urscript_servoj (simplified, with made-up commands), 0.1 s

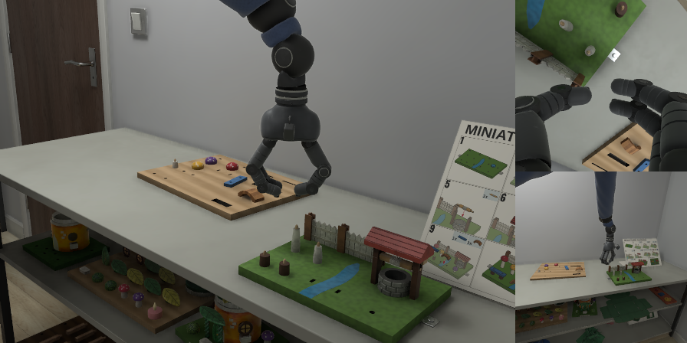R joints 10 124 -55 94 -44 31 -23, 329 -976 116, 0 0 -100, -33 94 0, 23, tips 0 -24 159, 15 22 160, -15 22 160. Torso joints 609. Base. Camera -589 -1388 475, 85 44 -30, 47 -88 2
servoj([0.1705, 2.1720, -0.9663, 1.6380, -0.7727, 0.5387, -0.3947])
rq_move(216)
set_thumb([0.000, -0.024, 0.159])
set_index([0.015, 0.022, 0.160])
set_middle([-0.015, 0.022, 0.160])
set_torso([0.609])
set_base([0.000, 0.000, 0.0000])

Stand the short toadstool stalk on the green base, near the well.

servoj([0.1702, 2.1725, -0.8870, 1.7215, -0.8235, 0.4923, -0.2715])
rq_move(217)
set_index([0.015, 0.021, 0.160])
